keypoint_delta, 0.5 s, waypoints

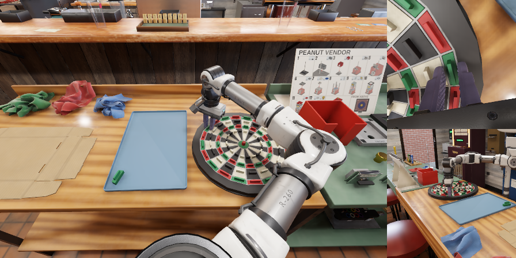R 65 491 528, 0 100 0, -81 0 58, 18. Base. Camera 526, 0 69 72, 100 0 0

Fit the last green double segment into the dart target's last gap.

R465463475492499491509499509
